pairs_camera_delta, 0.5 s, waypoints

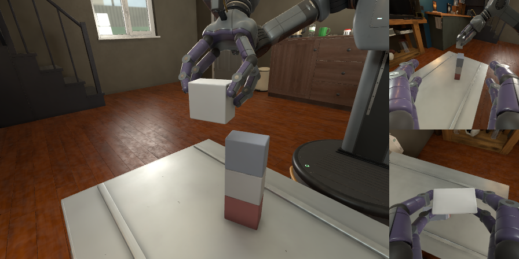R 38 -77 412, -29 94 -16, -85 -18 49, 78, tips 22 -48 176, 22 49 176, -22 49 176, -22 -48 176. L 385 -51 206, -86 16 48, 37 -45 81, 151, tips 22 88 176, 22 -88 176, -22 -88 176, -22 88 176. Camera 846, -5 -91 -40

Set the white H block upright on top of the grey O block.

R: position x=+71 y=+11 z=-16 rotation rx=-0.6 ry=-3.2 rz=-1.7 grip=-15 thumb thumb_x=+0 thumb_y=+17 thumb_z=-2 index index_x=+0 index_y=-25 index_z=-4 middle middle_x=+0 middle_y=-26 middle_z=-4 ring ring_x=+0 ring_y=+26 ring_z=-4 | L: position x=+0 y=+0 z=+0
